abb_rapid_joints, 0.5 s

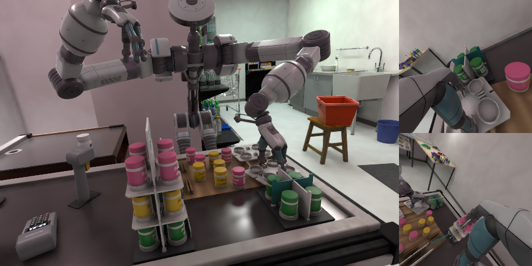R joints 93 62 -27 121 -96 99 -155, 599 -302 488, 0 0 -100, 91 41 0, 119, tips 21 -14 152, 30 130 154, 6 130 155. L joints 120 43 -122 115 40 -69 109, 700 165 48, 0 0 -100, -95 -30 1, 61, tips 22 -2 155, 22 -113 157, 9 -55 87. Torso joints 453. Camera 1427 -241 469, -93 17 -31, 20 98 -7
T_ROB_R: MoveAbsJ [93.3,61.8,-27.2,120.6,-95.8,99.3,-155.1], vmax, fine, tool0;
T_ROB_R: g_MoveTo 119.0;
T_ROB_R: Set_thumb [21.3,-13.6,151.9];
T_ROB_R: Set_index [29.9,129.6,153.6];
T_ROB_R: Set_middle [5.8,130.3,154.5];
T_ROB_L: MoveAbsJ [120.3,42.6,-122.3,114.7,40.1,-68.6,108.6], vmax, fine, tool0;
T_ROB_L: g_MoveTo 60.9;
T_ROB_L: Set_thumb [21.7,-2.3,155.0];
T_ROB_L: Set_index [22.0,-112.8,156.6];
T_ROB_L: Set_middle [8.5,-54.5,87.3];
Set_torso [452.6];

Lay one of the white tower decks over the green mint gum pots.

T_ROB_R: MoveAbsJ [93.3,61.7,-27.2,120.7,-95.8,99.3,-155.0], vmax, fine, tool0;
T_ROB_R: Set_thumb [21.2,-13.5,151.9];
T_ROB_R: Set_index [30.0,129.5,153.6];
T_ROB_R: Set_middle [5.7,130.2,154.5];
T_ROB_L: MoveAbsJ [127.4,46.8,-123.2,117.3,44.1,-59.1,92.5], vmax, fine, tool0;
T_ROB_L: g_MoveTo 46.0;
T_ROB_L: Set_thumb [22.1,-15.1,155.9];
T_ROB_L: Set_index [22.5,-100.5,157.6];
T_ROB_L: Set_middle [8.5,-54.6,80.4];
